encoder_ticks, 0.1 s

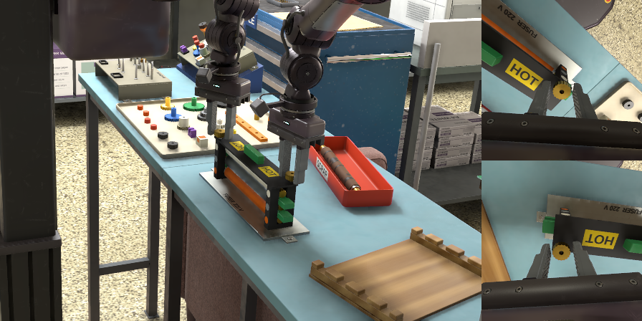R joints 96 33 -124 115 -59 -8 -24, 375 -130 115, 0 0 -100, -21 98 0, 33. L joints 81 38 -108 120 -72 -18 24, 335 123 115, 0 0 -100, -56 83 0, 33. Torso joints 930. Base. Camera -332 -1357 706, 41 83 -37, 91 -41 6
3137,2420,635,3353,1371,1955,1775,33,2968,2485,815,3411,1229,1840,2316,33,930,0,0,2048

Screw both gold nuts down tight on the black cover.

3150,2414,619,3354,1385,1961,1461,33,2969,2486,813,3412,1231,1841,2640,33,930,0,0,2048
